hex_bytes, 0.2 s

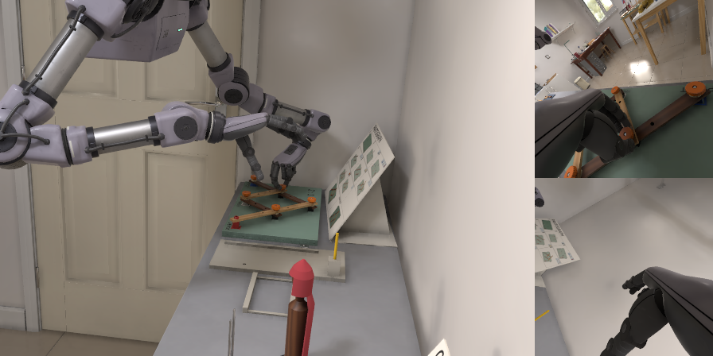R 44 344 1202, 71 71 0, 65 -64 41, 96, tips 15 -12 123, 26 105 124, 5 106 125, -16 106 122, -40 102 103. L 85 626 1852, 1 100 -1, 76 0 65, 18, tips 15 -31 124, 22 -64 125, 5 -65 125, -12 -43 56, -28 -40 51. Base. Camera 690, 2 31 95, 100 -6 0

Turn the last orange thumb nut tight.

8008008008008008000008008008008008008008008008008008008008008008008037FE7FE8097FC872F7D80683180480D7E4803800800800800800800800800800800800800
